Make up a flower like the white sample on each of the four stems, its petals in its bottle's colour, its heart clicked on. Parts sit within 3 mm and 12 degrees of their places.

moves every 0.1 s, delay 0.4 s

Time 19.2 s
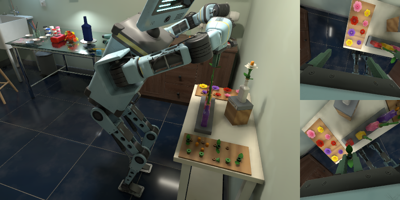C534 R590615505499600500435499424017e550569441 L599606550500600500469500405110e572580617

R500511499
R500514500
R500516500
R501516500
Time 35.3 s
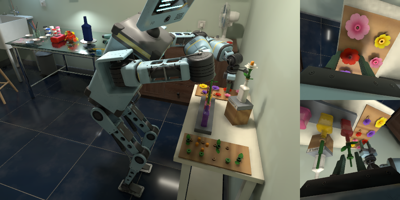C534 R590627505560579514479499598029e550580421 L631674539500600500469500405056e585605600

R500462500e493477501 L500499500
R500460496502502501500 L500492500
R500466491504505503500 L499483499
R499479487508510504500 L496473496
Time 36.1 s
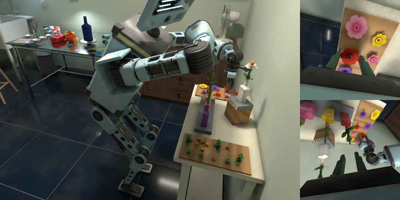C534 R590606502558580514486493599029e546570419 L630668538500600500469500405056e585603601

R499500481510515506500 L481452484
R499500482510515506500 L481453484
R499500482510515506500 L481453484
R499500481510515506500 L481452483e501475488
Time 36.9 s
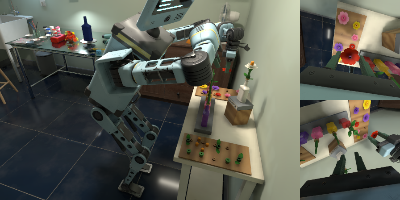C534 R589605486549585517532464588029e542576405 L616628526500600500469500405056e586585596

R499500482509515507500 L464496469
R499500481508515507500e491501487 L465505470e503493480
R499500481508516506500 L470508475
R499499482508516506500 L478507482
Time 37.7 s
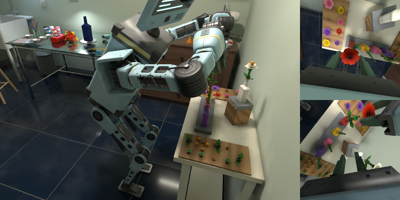C534 R588605470540590519573456552029e535579393 L592615506500600501469501405056e588575581

R499500483507515507500
R499502482507516507500
R498503483506517507500
R499503483506517507500
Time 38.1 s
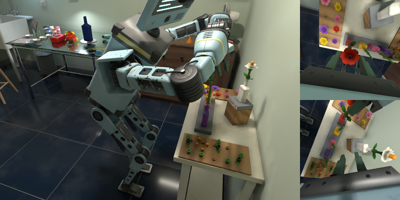C534 R588605462535591521587460528029e532581389 L590616504500600500469500405056e589575580

R499502484506516507500e492499493
R499503484506516508500
R499504484506516508500
R499505485505516507500
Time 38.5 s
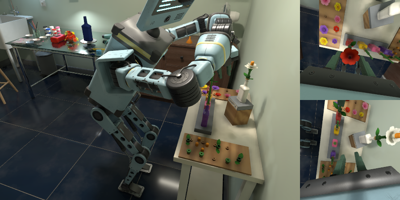C534 R588606454530593522595469502029e529583385 L590616504500600500469500405056e589575580

R499505485505517507500
R498505486505516508500
R499506486504516508500
R499507486504517508500
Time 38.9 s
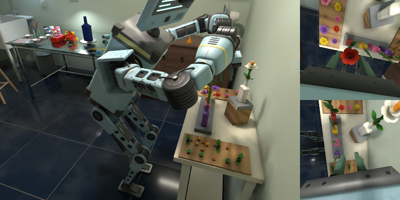C534 R587608447525594523595481477029e525584382 L590616504500600500469500405056e589575580

R499508487504517508500
R499508486504517508500
R499508486504517507500e493500495
R499509487503517508500
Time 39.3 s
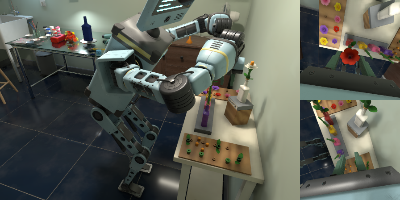C534 R587610441519595524588494453029e523585380 L590616504500600500469500405056e589575580

R498509488503516508500
R499510488503516508500
R499510489503517508500
R499511489503517508500
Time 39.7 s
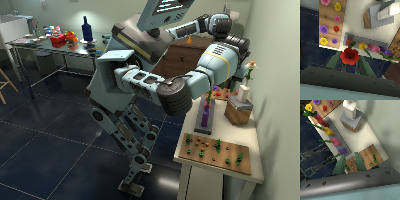C534 R586614436514596525574507433029e521586378 L590616504500600500469500405056e589575580

R499512489502517508500
R499512489502517508500
R499511491502516508500
R499507494501509505500
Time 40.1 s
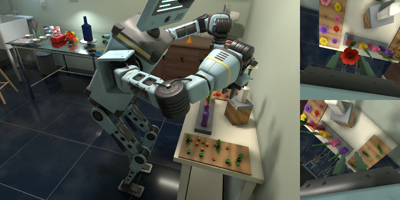C534 R586618431509596527553518417029e520588377 L590616504500600500469500405056e589575580

R500503498500503502500
R500500500
hold
hold
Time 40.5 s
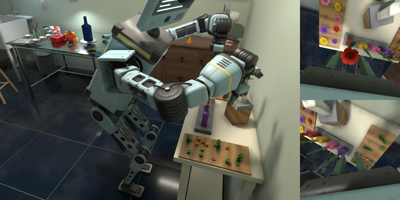C534 R586623427504596528532525409029e519590376 L590616504500600500469500405056e589575580

hold
R499506496500507503500
R499512492501514507500
R499515491501517509500e497502498
R499515491501517509500
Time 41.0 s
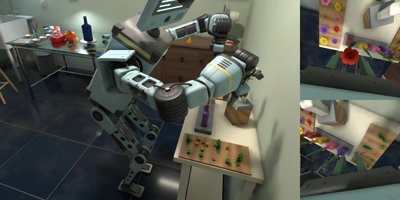C534 R586623427504596528532525409029e519590376 L590616504500600500469500405056e589575580

R499514491501517508500
R499516492500516508500
R499516492500517509500
R499516492500517509500
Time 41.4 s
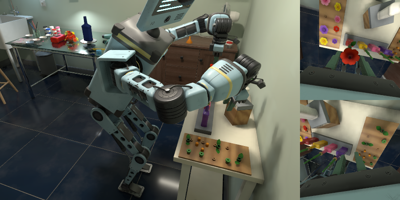C534 R585628423499596529507529404029e518591375 L590616504500600500469500405056e589575580

R499517492500517509500
R499517493499516509500
R499518494499516509500
R499518494499516509500
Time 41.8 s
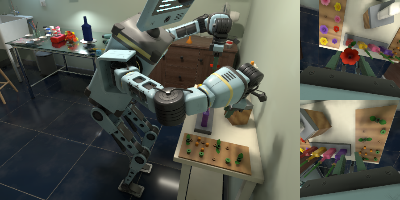C534 R585635420493595530480528406029e518594375 L590616504500600500469500405056e589575580

R499517493499516509500e502502501
R499516493498516509500
R499516493498517508500
R499518493498517509500
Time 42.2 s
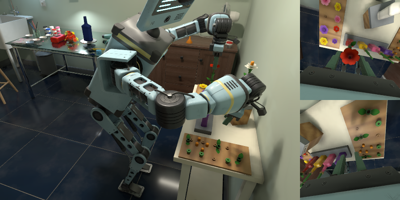C534 R584643417488594531454522414029e519597375 L590616504500600500469500405056e589575580

R499518493498516509500
R499518493497516509500
R499517493497516509500
R499517493497516510500
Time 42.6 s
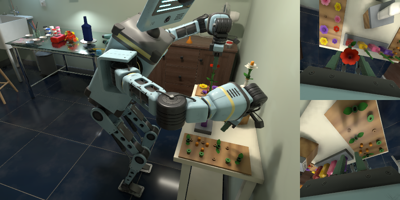C534 R584650414483593532432513428029e519599376 L590616504500600500469500405056e589575580

R499517493497516510500
R499517493496515509500
R499515494496514508500
R499513495497512507500
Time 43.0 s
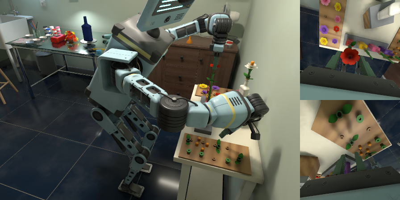C534 R584658411477592533416499446029e521602377 L590616504500600500469500405056e589575580

R500510496498509505500e504500503
R500506497499505503500
R500502499499502501500
hold
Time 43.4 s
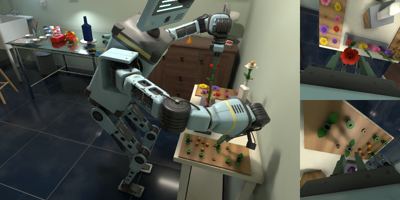C534 R583664408473590534407485465029e523605378 L590616504500600500469500405056e589575580

hold
hold
R498505502 L500503500
R497511504 L499506501
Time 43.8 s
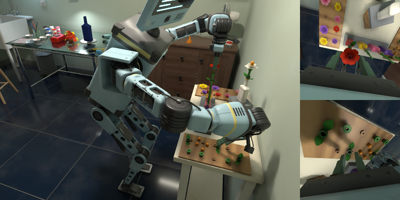C534 R583666408472590534406482470029e523604379 L590616504500600500469500405056e589575580

R496514505500501500500 L499507501
R496512505 L500506500
R496511504 L500506500
R498509503 L500505500
R499506502 L500503500
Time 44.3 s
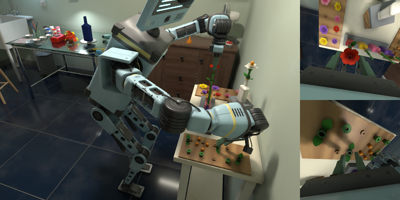C534 R582669409472590534406482470029e523606379 L590618504500600500469500405056e589576580

hold
hold
hold
L500505500
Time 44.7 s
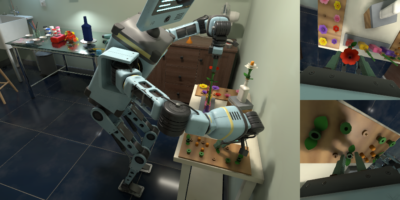C534 R581673411472590534406482471029e522608378 L590620504500600500469500405056e589577580

R500500500500500500483 L500510500
L500513500
L500511500
L500508500
L500504500500500500510
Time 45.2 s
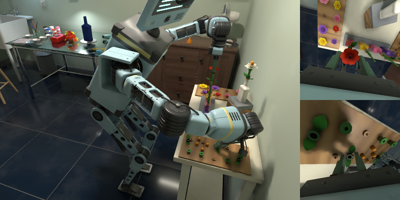C534 R581673411472590534406482471029e522608378 L590621504500600500469500405056e589578581

L500502500500500500509
hold
hold
R500498500 L500498500
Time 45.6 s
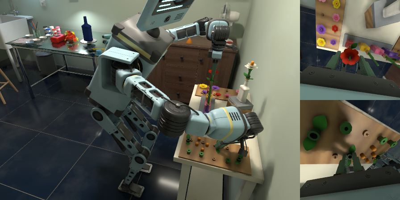C534 R581673411472590534406482471017e522608378 L590626504500600500469500405056e590580581

R500491500 L500492500
R500482500500499499500 L501484500499500500484
R500471504500497498500 L503475503e496487503
R501461508500494496500 L508470508500502500500e495485504
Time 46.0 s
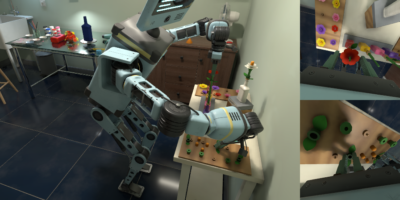C534 R581673411472590534406482471017e522608378 L590626504500600500469500405065e590580581

R501453512499491494500 L520476519500505500500e495492512
R501449515498489493500 L531487529500508500500e495501522
R501448517498488493500 L537497535500509500500
R502448517498488494500 L536505533501510500500
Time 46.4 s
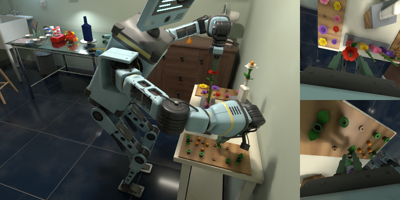C534 R581661412474591533407486466017e521602377 L591616506500600500468500405049e588576582

R502448516498488494500e505472506 L529521526501511500500
R502448517498487494500 L519537517500511500500
R501450521498486493500 L510548509500510499500
R502453527497486493500 L504551504500509499500e500521508
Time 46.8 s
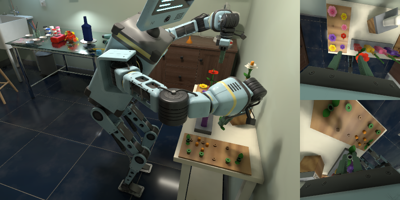C534 R581639419479594526413494451017e521592377 L606614519500600500456500410049e586578591

R502462536497485493500 L502552501500509500500
R503472544497484493500 L502551501500509500500
R503486550496485494500e519483525 L502551502500509499500
R503495552496486494500 L502550502500509499500
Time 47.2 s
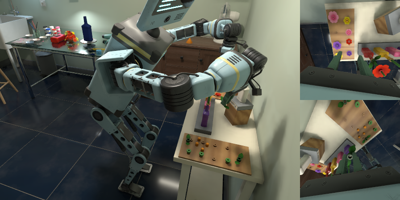C534 R582618428484597519424501435017e524581382 L611632524500600500443500418049e586588596

R502501554496487495500 L501545501500508500500
R503503554497487495500 L501537501500506500500
R503504555497487495500 L501527501500504500500
R503505554496487495500 L501518501500503500500
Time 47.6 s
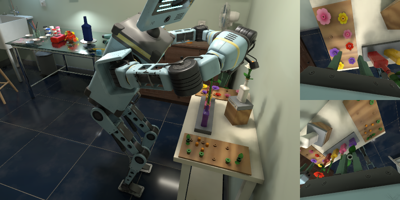C534 R583610448491599511441503420017e533574393 L611654525500600500432500426049e587597598

R502507548496489496500e517493537 L500508500
R502508541497490497500
R502508529498493498500
R501507518499495498500 L500500500
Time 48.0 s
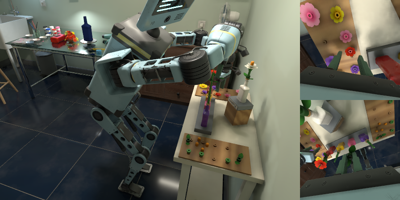C534 R584612472496600504458502409017e542572408 L612666525499600500427500431049e587603597

R501504508
R500501502
R500500500500500500500
hold
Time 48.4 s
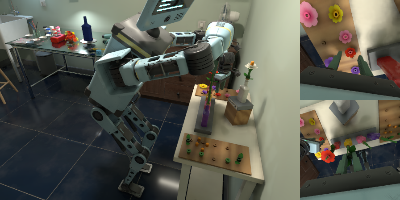C534 R584615485500600500468500405017e547571419 L612667525499600500427500432049e587603597

L500501500
R500502500 L499506500
R500505500 L498512499
R500508500 L498514499
R500509499 L499514500e500502500
R500513499 L500512500
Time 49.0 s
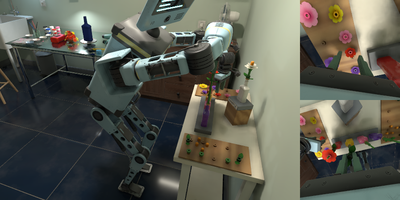C534 R584615486500600500469500405017e547571420 L612667525500600500427500432049e587604597

R500517500 L500509500
R500517500 L500505500
R500516500 L500502500
R500512500
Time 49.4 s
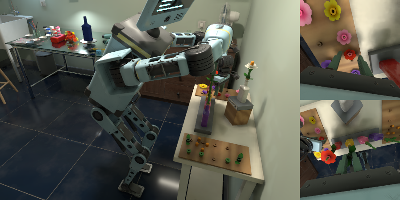C534 R584619486500600500469500405017e547574419 L611673525499600500427500431049e587606597

R500509500
R500505500 L500500500
hold
hold
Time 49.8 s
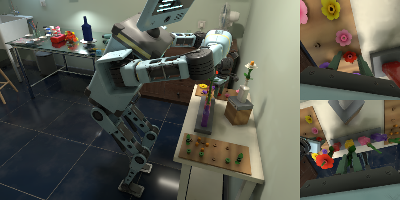C534 R584626486500600500469500405017e548577418 L611675525499600500427500431049e587606597

hold
R500505500e500498501
R500510500 L500500500500500500485
R500514500
R500516499
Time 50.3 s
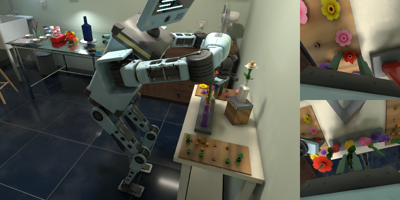C534 R584628486500600500469500405017e548578418 L611675525499600500427500432049e587606597

R500514499
R500512500
R500508500
R500505500500500500510
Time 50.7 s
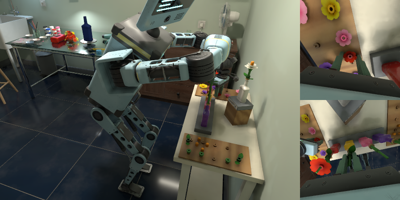C534 R584632486500600500469500405017e549580418 L611675525500600500427500431039e587606597

hold
hold
hold
R500498500 L500499500
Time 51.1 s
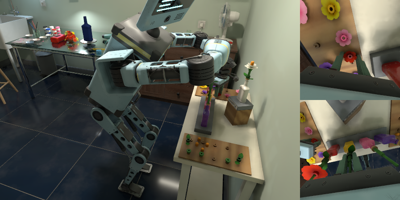C534 R584636486500600500469500405016e549582418 L611675525499600500427500432038e587606597

R500492500 L500493500
R500484500 L500484500
R500471501 L500473500
R499461500500500500504 L499464499
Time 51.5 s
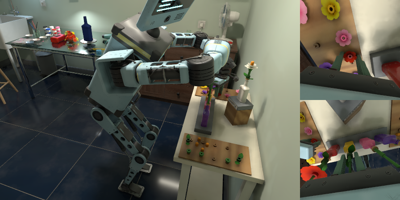C534 R584637486500600500469500405026e549582417 L611675525499600500427500432038e587606597

R497456495e493475501 L499456499
R494457488 L498452499
R487470473 L498449499
R480487459500499501500 L498449498
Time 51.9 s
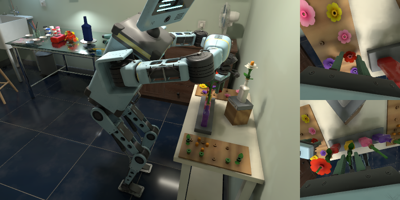C534 R584625486500600500469500405027e548577418 L611664524500600500427500432038e587602598

R478496452 L498449497500501500500e500475496
R477498451e472502455 L498449498
R476497452 L498449499
R477498452500499500500 L497450497
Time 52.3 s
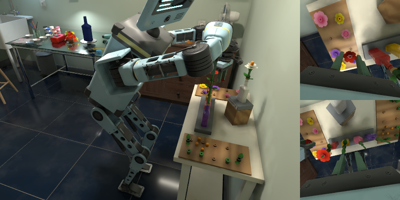C534 R579612475500600500469500405030e542570409 L610643524500600500427500432038e587593597

R478504452 L489457490
R478509452500499501500 L481465482500501500500
R478517455e464515467 L472484473
R479526458500499501500e464517471 L467500468
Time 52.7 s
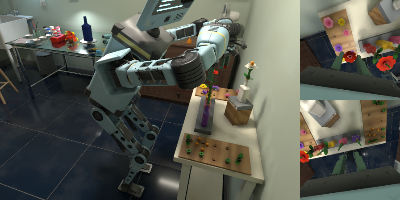C534 R569611454501600500470500405030e529572390 L609621523500600500426500432038e586583595

R482534463 L468510470
R485539467500499500500 L474511476
R486542471 L482510483e502497487
R487543472 L488507489500501501500e501497491
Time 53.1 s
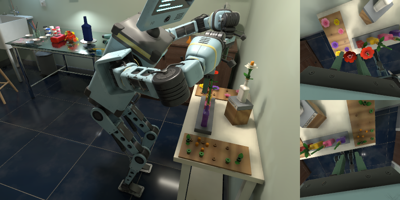C534 R560619434500600500471500404030e514579375 L599613513501600500426500433038e587577587

R487544473499499500500 L494503495e501500495
R487544473
R487544473500499500500 L500500500
R486544473
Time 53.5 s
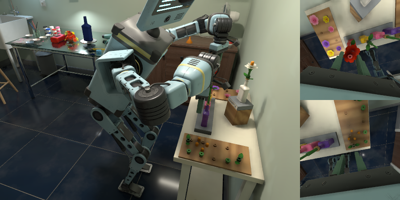C534 R554636421500600500472500404030e501590367 L590617505500600500426500433038e589576581

R488539475
R490533479
R493524485500499500500
R495515490
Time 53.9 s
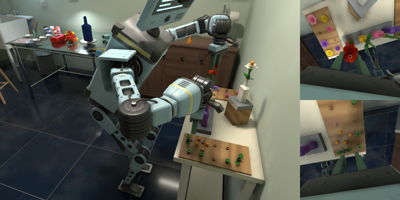C534 R549655409500600500473500404030e488598363 L590617505500600500425500434038e589577580

R498507495
hold
hold
hold
